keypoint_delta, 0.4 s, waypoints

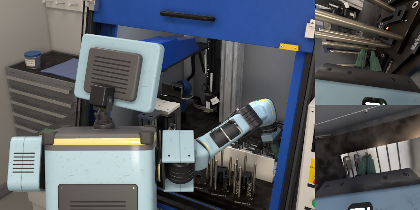R 505 1029 1731, 30 93 -19, -54 0 -84, 3. L -91 1021 1749, 42 30 86, -9 95 -29, 16. Base. Camera 1083, -1 41 91, 100 2 0

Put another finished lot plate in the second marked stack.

R499465499498500497503500504 L507499486500496502499505499 B500500500
